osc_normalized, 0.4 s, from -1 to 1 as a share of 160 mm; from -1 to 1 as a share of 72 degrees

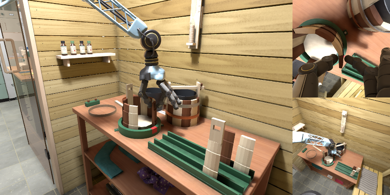R 549 -550 916, -3 -7 -100, -17 -98 8, 16, tips 0 -21 175, 30 110 169, 0 18 177, -30 105 171. Camera -203 -622 1191, 94 14 -31, 14 -99 0

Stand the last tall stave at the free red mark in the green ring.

[-0.107, -0.073, 0.303, -0.001, 0.000, 0.049, 0.77, 0.000, -0.006, 0.007, 0.000, 0.047, -0.046, 0.000, 0.006, 0.005, 0.000, 0.064, -0.048]
